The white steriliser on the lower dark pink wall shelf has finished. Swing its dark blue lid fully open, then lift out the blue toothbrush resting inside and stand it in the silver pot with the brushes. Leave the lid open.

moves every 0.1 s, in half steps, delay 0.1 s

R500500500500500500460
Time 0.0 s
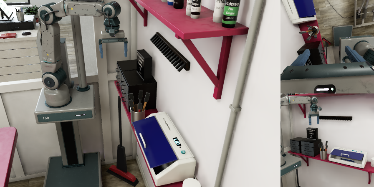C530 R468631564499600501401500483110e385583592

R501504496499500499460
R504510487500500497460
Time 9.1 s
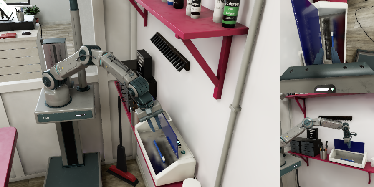C530 R522692488537593500410536474021e440624553

R515596470511496494500
R512588476511496494500
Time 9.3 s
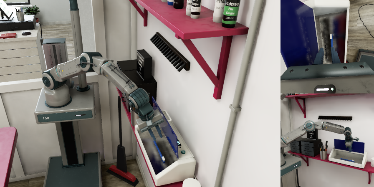C530 R524702485538592505411538475021e441631548

R509574479510496493500
R507554484507498496500
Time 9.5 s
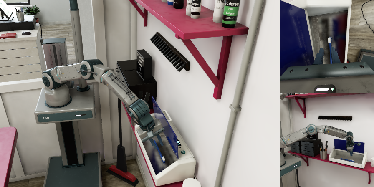C530 R525711483540591509412541475021e442638542

R505536489
R503518494501500499500
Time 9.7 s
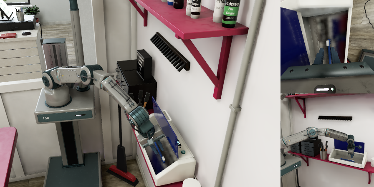C530 R526716481541590511413543476021e443644539

R501506499
hold
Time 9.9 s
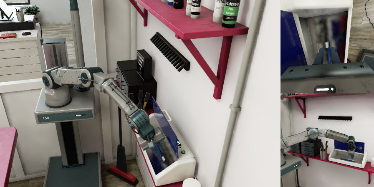C530 R526717481542590512413544476021e443647538

hold
hold
R501506501
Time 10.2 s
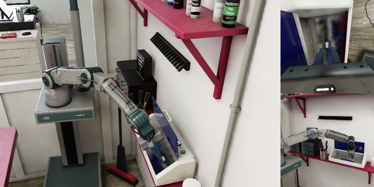C530 R526717481542590512413544476021e443647538

R504514501
R510526504
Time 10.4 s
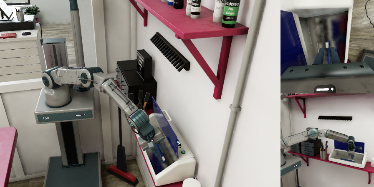C530 R526718481542590512413544476021e443647538

R514536505
R516540507
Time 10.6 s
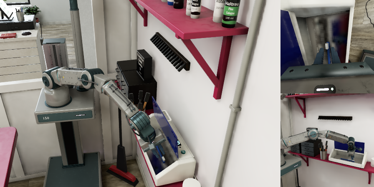C530 R527721481542590512413544476021e444648537

R514536505
R510526504
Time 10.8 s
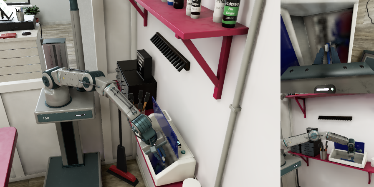C530 R529725482542590512413544476021e445652537

R509516503
R504508501
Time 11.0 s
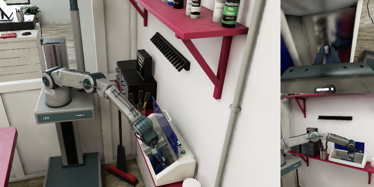C530 R530728482542590512413544476021e445654537

hold
hold
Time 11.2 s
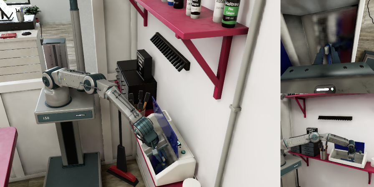C530 R531728482542590512413544476021e446655537

R499500499500500500494
hold
R500500500500500500494
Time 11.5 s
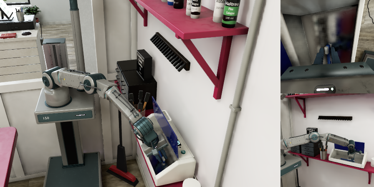C530 R531728482542590512413544476017e446655537

hold
R497504500500500500497
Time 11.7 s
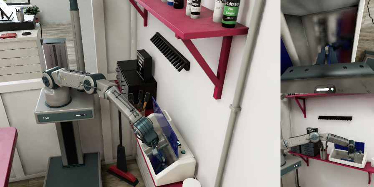C530 R531728482542590512413544476011e446655537

hold
R500504500500500500497
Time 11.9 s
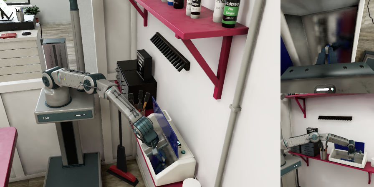C530 R531728482542590512413544476011e446655537

R500504500501500501497
R500504500501500501497
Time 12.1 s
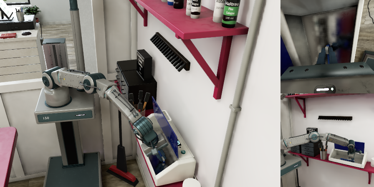C530 R530728482543590512414544476010e446655537

hold
hold
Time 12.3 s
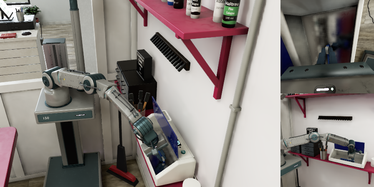C530 R530728482542590512413544476010e446655537

R499500499
R496494499
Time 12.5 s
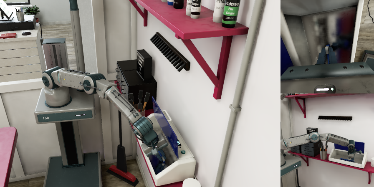C530 R530728482542590512413544476010e446655537

R491486497
R489476497500500500497e497476511
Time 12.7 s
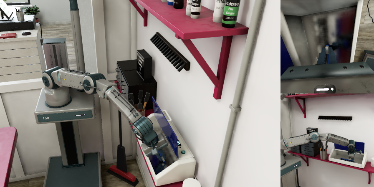C530 R530727482542590512413544476008e445655537

R489476497
R494484500
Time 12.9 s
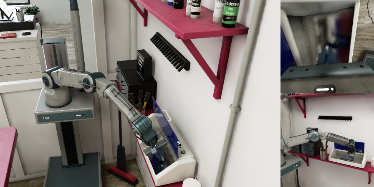C530 R529725481542590512413544476008e445653537

R496492499
hold
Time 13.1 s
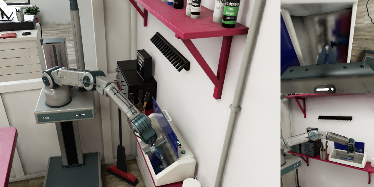C530 R528724482542590512413544476008e445651538

hold
hold
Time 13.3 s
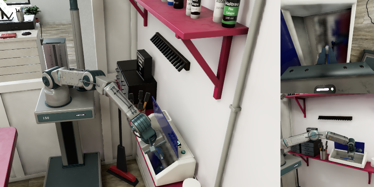C530 R528723481542590512413544476008e445651538

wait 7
R493494499499498496500
R486486497497496492500
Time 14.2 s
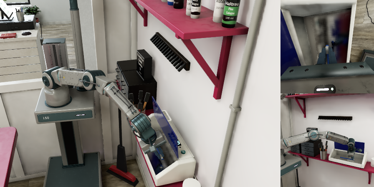C530 R528723481542590512413544476008e445651538

R474472495497492486500
R467462496495488479500
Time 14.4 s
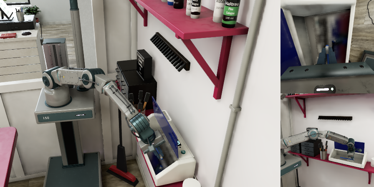C530 R527722481544589512415546475008e444647538

R466452503494484475500
R469448515492480470500
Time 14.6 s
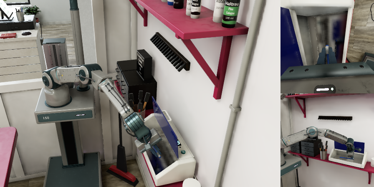C530 R524718481550586512419551470008e440640538

R479446527492478468500
R485448536492480468500
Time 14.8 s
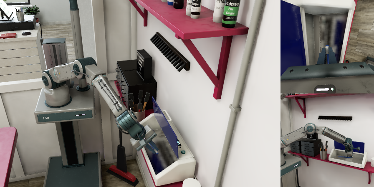C530 R521713482558580513427558464008e434632537

R488448538494480469500
R488448541494480469500
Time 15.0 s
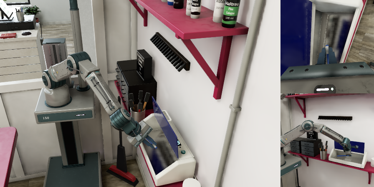C530 R519707486566574516438565457008e428626536

R488448538492478468500
R487446540492478468500
